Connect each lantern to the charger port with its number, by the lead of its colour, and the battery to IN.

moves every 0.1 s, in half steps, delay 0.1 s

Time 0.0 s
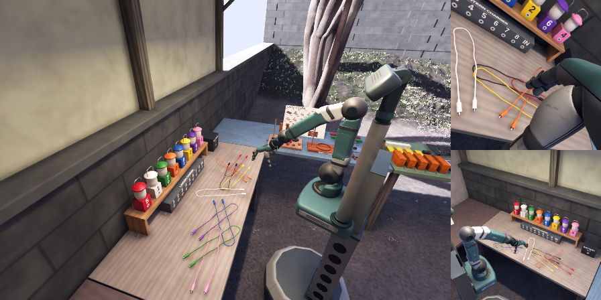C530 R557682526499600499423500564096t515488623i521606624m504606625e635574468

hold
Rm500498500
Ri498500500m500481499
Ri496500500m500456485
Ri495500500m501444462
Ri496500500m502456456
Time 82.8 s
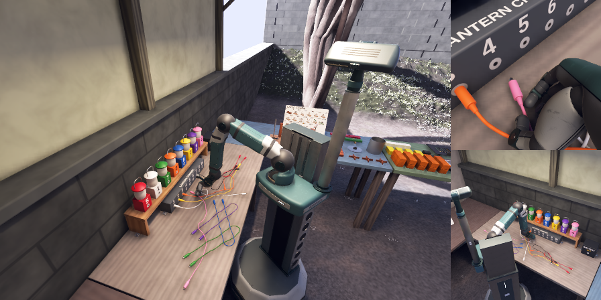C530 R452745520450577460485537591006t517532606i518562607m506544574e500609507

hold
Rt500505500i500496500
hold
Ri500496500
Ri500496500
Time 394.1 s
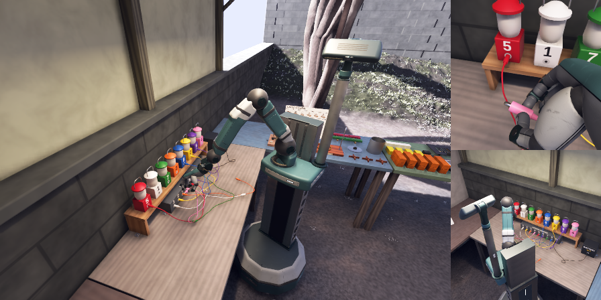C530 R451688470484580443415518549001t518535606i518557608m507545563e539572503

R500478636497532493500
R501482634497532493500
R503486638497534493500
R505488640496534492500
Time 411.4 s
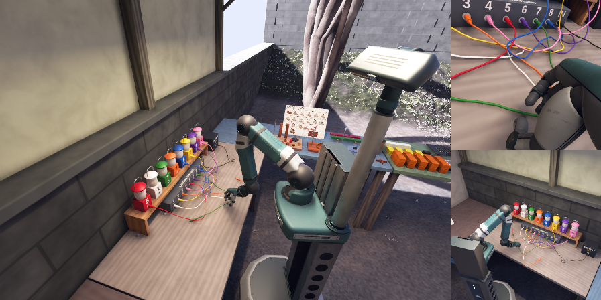C530 R508737496462591485463500593010t518529606i517565608m507544574e528604489

R497502498
hold
hold
hold
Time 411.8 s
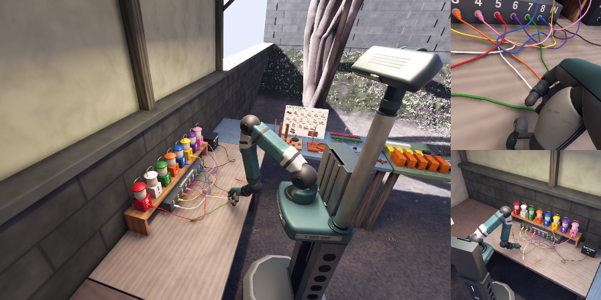C530 R509737496463591485463500593010t518529606i517565608m507544574e530604489

hold
hold
R486504495499498502500
R469506488499496504500
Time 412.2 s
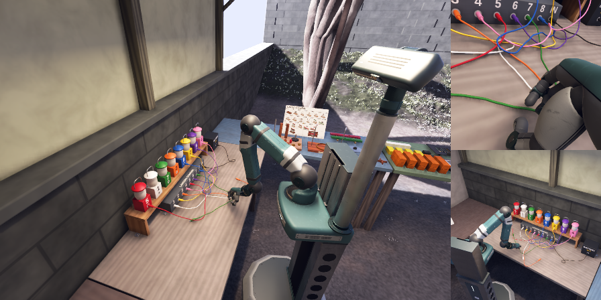C530 R508737496462591484463500593010t518529606i517565608m507544574e529604489

R440512477497490508500
R416518466496488509500
R400522457495486511500
R400524454493486513500
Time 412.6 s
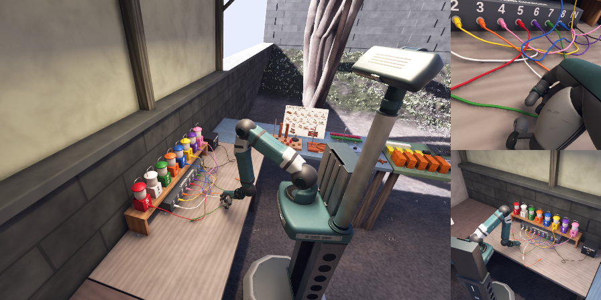C530 R492741489458588479455500589010t518529606i517565608m507544574e521608481

R419526461495490511500
R444528472497494508500
R470528483
R489524492499498502500
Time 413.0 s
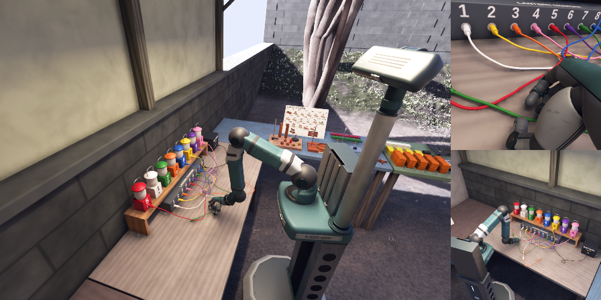C530 R479747483455585474450500587010t518529606i517565608m507544574e515616475

R497516498
R500510500
hold
hold
Rt499504501i500496501
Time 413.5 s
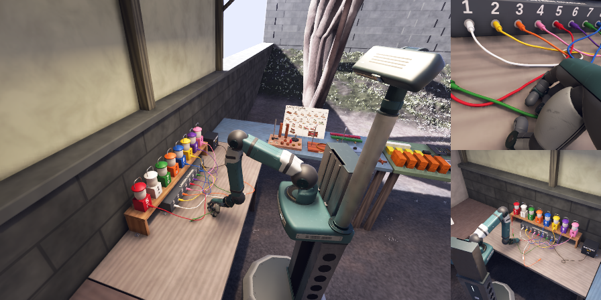C530 R478748483454585474450500587010t518529606i518565607m507544574e514617475

hold
hold
Ri500496501
Rt499502500i500496500
Rt499499500
